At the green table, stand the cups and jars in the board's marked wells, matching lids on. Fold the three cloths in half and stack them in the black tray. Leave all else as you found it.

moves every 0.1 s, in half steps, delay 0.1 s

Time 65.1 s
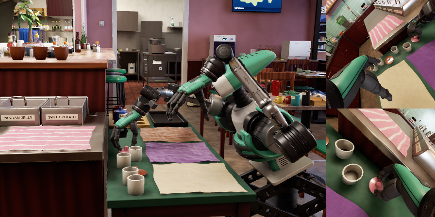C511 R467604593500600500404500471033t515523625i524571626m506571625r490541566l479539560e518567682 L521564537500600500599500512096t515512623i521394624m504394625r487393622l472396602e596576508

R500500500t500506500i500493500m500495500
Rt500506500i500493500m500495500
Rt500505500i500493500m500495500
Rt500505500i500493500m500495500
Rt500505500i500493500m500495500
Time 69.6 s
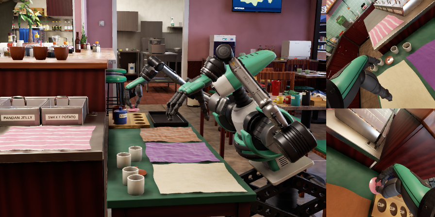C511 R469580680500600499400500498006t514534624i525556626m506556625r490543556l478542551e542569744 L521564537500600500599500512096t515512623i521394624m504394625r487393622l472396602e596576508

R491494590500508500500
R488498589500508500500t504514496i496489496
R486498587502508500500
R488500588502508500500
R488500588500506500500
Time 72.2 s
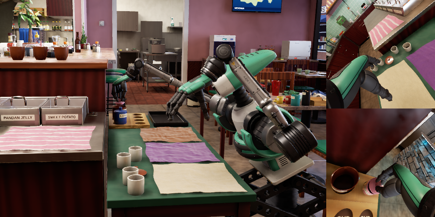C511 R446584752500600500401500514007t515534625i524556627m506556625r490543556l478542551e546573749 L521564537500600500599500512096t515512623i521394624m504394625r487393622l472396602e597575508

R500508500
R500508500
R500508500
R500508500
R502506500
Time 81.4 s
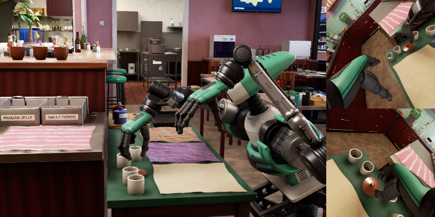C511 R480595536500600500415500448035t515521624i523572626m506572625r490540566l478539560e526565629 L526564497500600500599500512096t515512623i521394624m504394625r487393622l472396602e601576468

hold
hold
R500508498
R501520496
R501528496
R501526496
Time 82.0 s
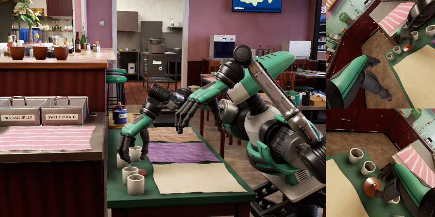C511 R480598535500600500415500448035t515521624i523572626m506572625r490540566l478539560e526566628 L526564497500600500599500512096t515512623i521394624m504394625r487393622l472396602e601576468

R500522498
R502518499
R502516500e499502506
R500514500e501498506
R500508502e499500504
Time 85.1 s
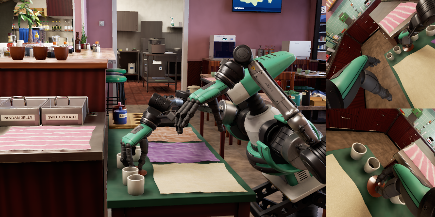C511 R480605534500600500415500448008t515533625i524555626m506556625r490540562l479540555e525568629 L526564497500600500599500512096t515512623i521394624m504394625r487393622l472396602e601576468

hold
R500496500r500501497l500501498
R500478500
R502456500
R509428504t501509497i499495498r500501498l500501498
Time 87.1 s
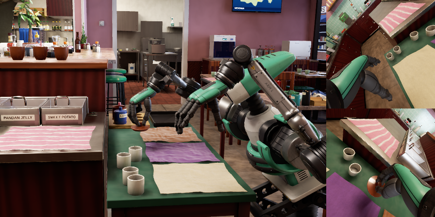C511 R480582602500600500403500475007t515534624i524556625m505556625r490543556l478542551e533561683 L526564497500600500599500512096t515512623i521394624m504394625r487393622l472396602e601576468

R487492608500510500500e539518564
R488492606500512500500e540516558
R488494606502512500500e539518552
R486492606502510500500e540518548
R485492607500510500500t501512497i498492497m501496499
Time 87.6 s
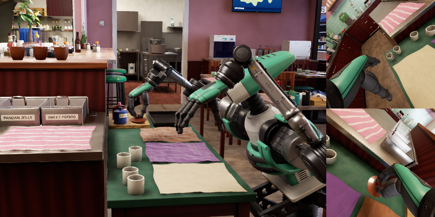C511 R477581629500600500401500485007t515534624i524556625m505556625r490543556l478542551e543565699 L526564497500600500599500512096t515512623i521394624m504394625r487393622l472396602e601575468

R487490608500512500500
R488492606500512500500
R486492606502510500500
R486492606502510500500
R487492608502512500500e533512524
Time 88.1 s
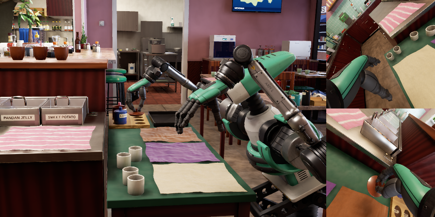C511 R473579656500600500400500494007t515534625i524556625m507556626r490543556l478542551e552570709 L526564497500600500599500512096t515512623i521394624m504394625r487393622l472396602e601576468

R488492606500512500500e530504519
R488492606500510500500
R488492606500510500500
R487492608502512500500
R485490607502512500500
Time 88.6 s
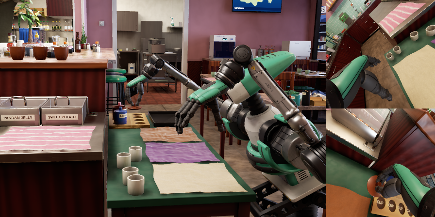C511 R470577683500600499400500503007t515534625i524556625m507556626r490543556l478542551e560573714 L526564497500600500599500512096t515512623i521394624m504394625r487393622l472396602e601575468

R484492605502512500500
R472498596500512500500
R457502587500512500500
R446504582502512500500e470482479
R444502582501514502500e467478474
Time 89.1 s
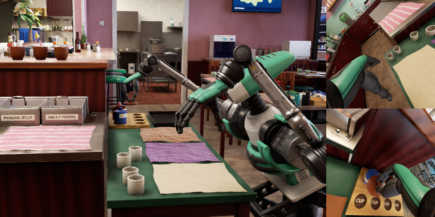C511 R463577708501600499401501513007t515534625i524556625m507556626r490543556l478542551e559573714 L526564497500600500599500512096t515512623i521394624m504394625r487393622l472396602e601575468

R446500582501514502500
R449504577502514500500
R461506553
R475510529
R482512514
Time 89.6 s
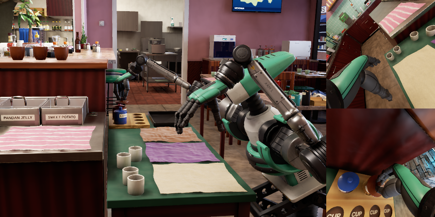C511 R451578726501600499403501523007t515534625i524556625m507556626r490543556l478542551e548568705 L526564497500600500599500512096t515512623i521394624m504394625r487393622l472396602e601576468

R483512510
R488508506
hold
hold
Rt503512496
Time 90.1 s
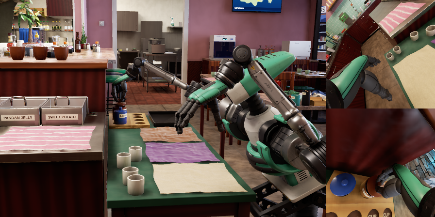C511 R448581728501600500403501523007t515534625i524556625m507556626r490543556l478542551e545568702 L526564497500600500599500512096t515512623i521394624m504394625r487393622l472396602e601576468

hold
R500500500
R500504500
R502508499
R502510499
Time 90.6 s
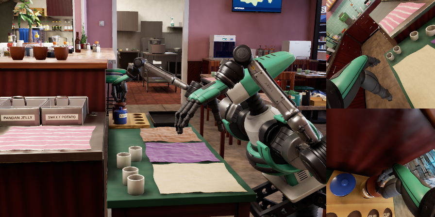C511 R448581728500600500403500523007t515534624i524556625m507556625r490543556l478542551e545568703 L526564497500600500599500512096t515512623i521394624m504394625r487393622l472396602e601576468

R502508500
R500506500
R500506500
R500506498
R502506500
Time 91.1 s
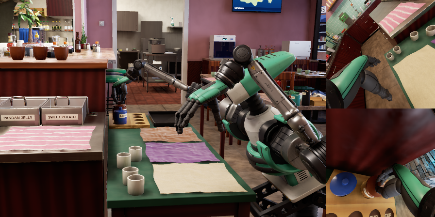C511 R448584727500600500403500523007t515534624i524556625m507556625r490543556l478542551e546570704 L526564497500600500599500512096t515512623i521394624m504394625r487393622l472396602e601576468

R502506500
R502506500
hold
hold
hold
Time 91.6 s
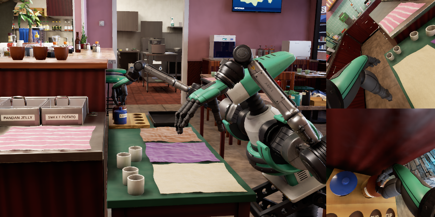C511 R448585727500600500403500523007t516533624i524556625m507556625r490543556l478542551e547571705 L526564497500600500599500512096t515512623i521394624m504394625r487393622l472396602e601576468

R500502500
R500504500
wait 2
R500500500t501509497i499493497m499497498
R500498500t500503499i499498499m500499499
R500496500t500499500i500501500m500501500
Rt500499500i500502500m501502500
Rt500499500i500502500m500502500
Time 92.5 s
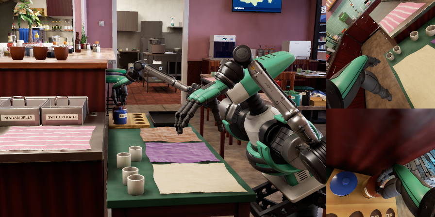C511 R448585727500600500403500523010t515532624i524557625m507557625r490543556l478542551e547571705 L526564497500600500599500512096t515512623i521394624m504394625r487393622l472396602e601576468

Rt500498500i500502500m500503500
Rt500495500i500507500m500507500r500499501l500499501
Rt500490500i500512500m500512500r500499502
Ri500513500m500512500r500498506l500499504
Rt500495500r500499504l501497505
Rr500498507l501498506
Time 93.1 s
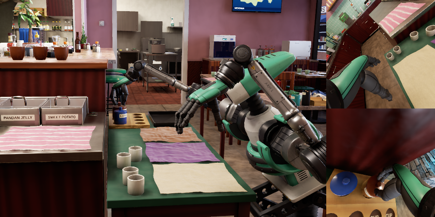C511 R448585727500600500403500523030t515523625i524568625m507569625r490542558l478541552e547570705 L526564497500600500599500512096t515512623i521394624m504394625r487393622l472396602e601576468

Rr500499505l501500503
R502494500r500499504l500501503
R502484500r500500502l501500502
R502476500l500500502
R502472499
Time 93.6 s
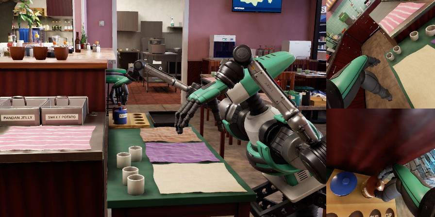C511 R448584727500600500403500523035t515522625i524572625m507572625r490540565l478539558e546570704 L526564497500600500599500512096t515512623i521394624m504394625r487393622l472396602e601576468

R504472501
R504472501
R502478500
hold
hold
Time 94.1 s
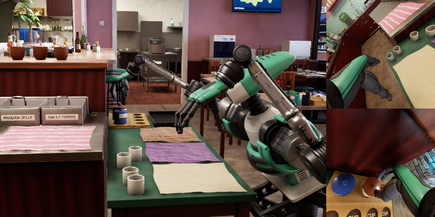C511 R449577727500600500403500523035t515522625i524572625m507572625r490540566l478539560e544566701 L526564497500600500599500512096t515512623i521394624m504394625r487393622l472396602e601576468

hold
hold
hold
R519498463500496502500t500494500i500505500m500505500
R539498427500490500500t500489500i500511500m500511500e559524555
R554498408500486500500t500485500i500514500m500515500
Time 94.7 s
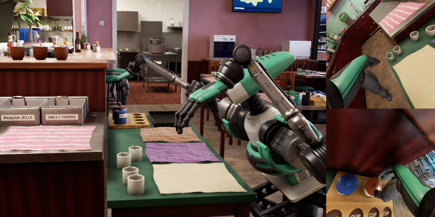C511 R451577723500600500402500521040t515519625i524575625m507575625r490540566l478539560e546567703 L526564497500600500599500512096t515512623i521394624m504394625r487393622l472396602e601576468

R555498406498486500500
R553502405498486500500
R549502405499486498500
R536502399499488498500
R524506395499490498500
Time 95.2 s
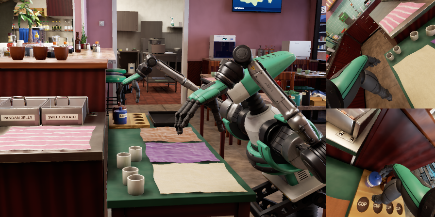C511 R463577700500600501400499509066t515506625i524587625m507588625r490540566l478539560e558573714 L526564497500600500599500512096t515512623i521394624m504394625r487393622l472396602e601575468

R515510393499492498500
R513510392498492500500e490492491
R512510394498492500500e484488488
R513508392498492500500e481488485
R513510392499492498500e472488479
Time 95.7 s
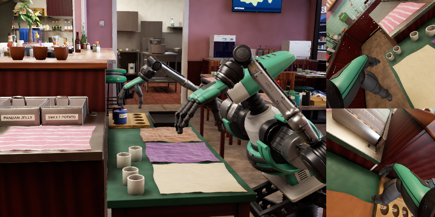C511 R467580673500600500400500502066t515506625i524587625m507588625r490540566l478539560e556572712 L526564497500600500599500512096t515512623i521394624m504394625r487393622l472396602e601575468

R512508394500492500500e470486477
R512510394500492500500e467484472
R512508394500492500500
R512510394498492500500
R512508394498492500500
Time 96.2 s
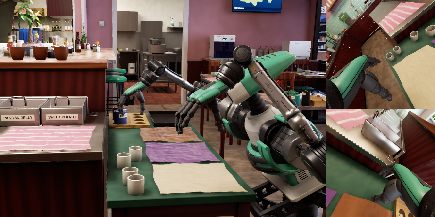C511 R470582646500600501400500496066t515506625i524587625m507588625r490540566l478539560e549569706 L526564497500600500599500512096t515512623i521394624m504394625r487393622l472396602e601576468

R514510394498492500500
R514510394500492500500e462482452
R512510394500492500500e463476446
R512508394500492500500
R512508394498492500500
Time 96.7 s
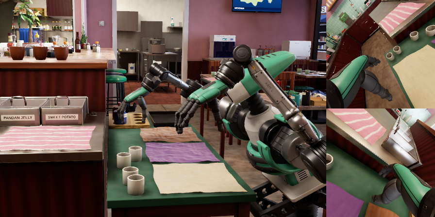C511 R473585619500600501401500489066t515506625i524587625m507588625r490540566l478539560e539565694 L526564497500600500599500512096t515512623i521394624m504394625r487393622l472396602e601575468

R512510396498492500500
R509510408
R508510422500496500500e479488448
R508508430500496500500
R508506430500496502500
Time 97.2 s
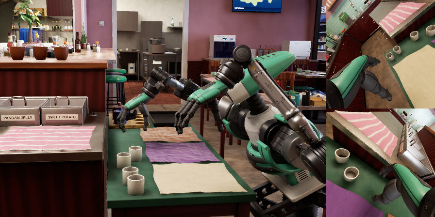C511 R475588595501600500401501484066t515506625i524587625m507588625r490540566l478539560e530562679 L526564497500600500599500512096t515512623i521394624m504394625r487393622l472396602e601575468

R506508430500496502500
R506510430498496500500
R506510430498496500500
R507508434500496500500e492492445
R506504456
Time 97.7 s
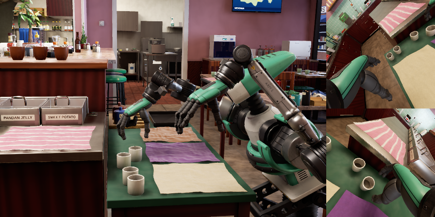C511 R477590577500600500402500480066t515506625i524587625m507588625r490540566l478539560e526561665 L526564497500600500599500512096t515512623i521394624m504394625r487393622l472396602e601575468

hold
R500498500
hold
hold
R500510500
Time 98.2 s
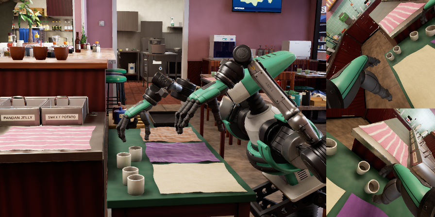C511 R477590574500600500402500480066t515506625i524587625m507588625r490540566l478539560e526560660 L526564497500600500599500512096t515512623i521394624m504394625r487393622l472396602e601575468

R502520500
R502528500
R502528499
R500530498
R500532500
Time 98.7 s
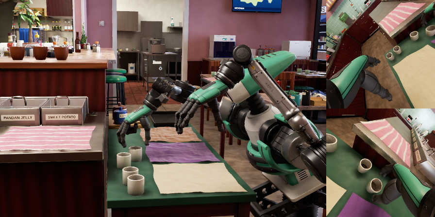C511 R477596573500600500402500480066t515506625i524587625m507588625r490540566l478539560e525562661 L526564497500600500599500512096t515512623i521394624m504394625r487393622l472396602e602575468

R500534500
R500532500
R500520500
hold
hold
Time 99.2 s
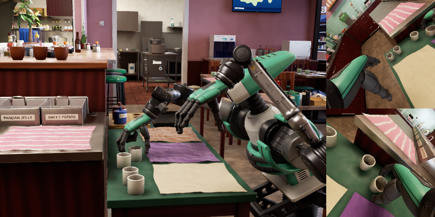C511 R477603573500600500402500479066t515506625i524587625m507588625r490540566l478539560e524565661 L526564497500600500599500512096t515512623i521394624m504394625r487393622l472396602e602575468

R502498500
hold
Rt500505500i500495500m500495500
hold
Rt500505500i500495500m500495500
Rt500504500i500495500m500495500
Rt500504500i500495500m500495500
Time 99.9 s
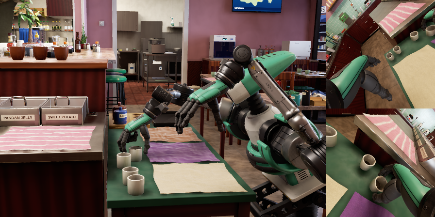C511 R477603573500600500402500479056t515511625i524582625m507583625r490540566l478539560e524565661 L526564497500600500599500512096t515512623i521394624m504394625r487393622l472396602e602575468

Rt500504500i500495500m500495500
Rt500504500i500495500m500495500
Rt500504500i500495500m500495500
Rt500504500i500495500m500495500
Rt500500499i500498500m500495500
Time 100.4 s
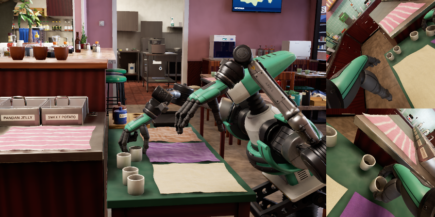C511 R477603573500600500402500479044t515516625i524575625m507575625r490540566l478539560e524565661 L526564497500600500599500512096t515512623i521394624m504394625r487393622l472396602e602575468

Rt500503500i499499500m500499500
Rt500509499i499497499m500498499r500500499l501500499
Rt501515498i499494499m499496498r500500497l501500497
Rt501516498i499493499m499494498
Ri499491498m500492498r500500497
Rr500500497l501500498
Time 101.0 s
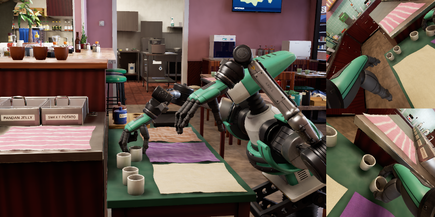C511 R477603573500600500402500479041t515518624i524574625m506574625r490540563l479540557e524565661 L526564497500600500599500512096t515512623i521394624m504394625r487393622l472396602e602575468

Rl501501498
Rt501515497i499492499r500500497l500500498
Rr500500497l500500498
R500496500
R502484500r500501497l500501498
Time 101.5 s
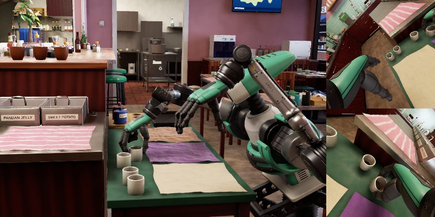C511 R477603573500600500402500479041t515517624i524573625m506573625r490540560l479540554e524565661 L526564497500600500599500512096t515512623i521394624m504394625r487393622l472396602e602575468

R504470501e506480499
R504462501
R504462507r500501499l500501499
R508472535500502500500
R511482566500506500500
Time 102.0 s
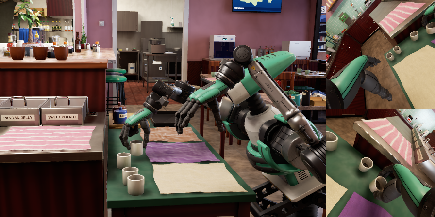C511 R478597574500600500402500479041t515517624i524573625m506573625r490541557l478541552e525562661 L526564497500600500599500512096t515512623i521394624m504394625r487393622l472396602e601575468

R513488585500506500500r499502499l500500499
R514488589500506500500
R515490588500506500500e530502577
R515490588500506500500e533500571
R513490587500506498500
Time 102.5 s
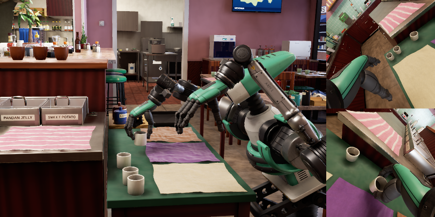C511 R481593593500600500401500484041t515517624i524573625m507573625r490543556l478541551e530563679 L526564497500600500599500512096t515512623i521394624m504394625r487393622l472396602e601576468

R513488587500506498500
R507494594502508499500
R499496600502508500500
R496498606500508500500e552520567
R496496606500506500500e557518564
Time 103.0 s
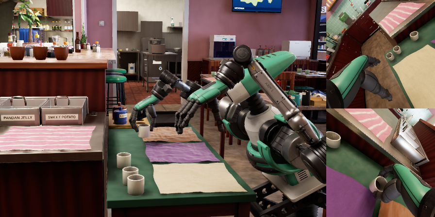C511 R483592616500600500400500490041t515517624i524573625m507573625r490543556l478541551e539566696 L526564497500600500599500512096t515512623i521394624m504394625r487393622l472396602e601575468

R497496604500506500500
R495496603502508500500
R494498605502508500500
R496496606502508500500
R496498606500508500500
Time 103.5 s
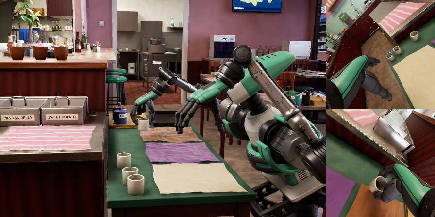C511 R482591643500600500400500497041t515517624i524573625m507573625r490543556l478541551e553572710 L526564497500600500599500512096t515512623i521394624m504394625r487393622l472396602e601576468

R497498604500508500500
R497498604500508500500
R497496604502508500500
R496496606502508500500
R494496605500506500500
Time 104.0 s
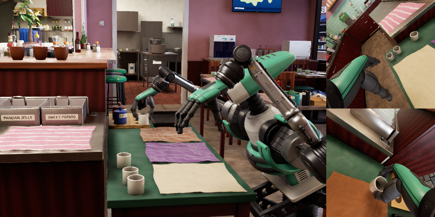C511 R481591670500600500400500503041t515517624i524573625m507573625r490543556l478541551e566579718 L526564497500600500599500512096t515512623i521394624m504394625r487393622l472396602e601576468

R494498605500508500500
R495498603502508500500
R494500605502508500500
R490500606500508500500
R485502607500508500500
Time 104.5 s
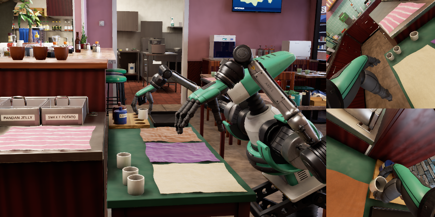C511 R479591696500600500400500510041t515517624i524573625m507573625r490543556l478541551e574582721 L526564497500600500599500512096t515512623i521394624m504394625r487393622l472396602e601576468

R485502607502508500500
R485502607502508500500
R485502607502508500500
R485502607502508500500
R485502607501508502500e483490494
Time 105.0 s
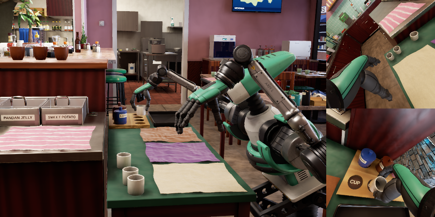C511 R475591724501600500401501516041t515517624i524573625m507573625r490543556l478541551e574582721 L526564497500600500599500512096t515512623i521394624m504394625r487393622l472396602e601576468

R486502606501510502500e475484492
R487502602502508500500e470480489 Le504496501
R487506581502506500500e466486486
R487506557e472490487
R488508542e474492488
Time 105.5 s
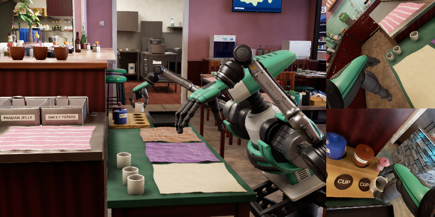C511 R472592749501600499403501522041t515517624i524573625m507573625r490543556l478541551e567579719 L526564497500600500599500512096t515512623i521394624m504394625r487393622l472396602e602575468

R490506537e474488488
R493510529e480492489
R494512519e489496495
R498508510e495500497
R500502502e500498500 Le500500502
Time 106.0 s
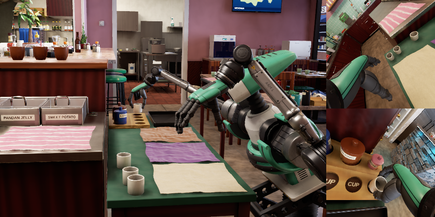C511 R470595758500600500403500523041t515517624i524573625m507573625r490543556l478541551e562577716 L526564497500600500599500512096t515512623i521394624m504394625r487393622l472396602e602575468

hold
hold
hold
R500502500t500515497
R498508500
